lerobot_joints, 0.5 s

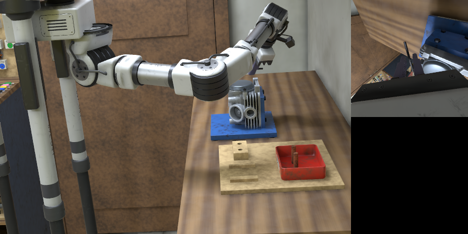R joints 30 85 -74 94 117 -86 45, 686 259 178, -31 50 -81, 27 -76 -58, 18. Torso joints 651. Base. Camera 628 -1573 657, -10 94 -32, 99 8 -8
{"j1.pos": 29.6, "j2.pos": 85.2, "j3.pos": -74.2, "j4.pos": 94.3, "j5.pos": 116.6, "j6.pos": -85.6, "j7.pos": 44.8, "grip.pos": 16, "t1.pos": 650.9, "forward.pos": 0.0, "left.pos": 0.0, "turn_left.pos": 0.0}

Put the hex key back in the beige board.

{"j1.pos": 36.6, "j2.pos": 71.6, "j3.pos": -70.8, "j4.pos": 97.9, "j5.pos": 123.5, "j6.pos": -79.7, "j7.pos": 39.1, "grip.pos": 16, "t1.pos": 651.1, "forward.pos": 0.0, "left.pos": 0.0, "turn_left.pos": 0.0}
